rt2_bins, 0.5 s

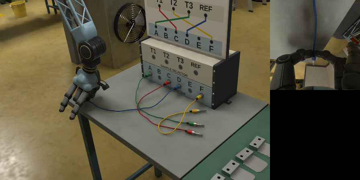R 560 114 17, -18 27 -94, -92 -39 7, 1, tips 0 -16 156, 30 110 168, 0 8 159, -30 109 168. Camera 190 -979 735, 43 74 -52, 83 -55 -10

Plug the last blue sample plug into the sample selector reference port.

0 178 68 169 126 123 48 255 128 126 129 128 122 132 128 130 129 128 119 133
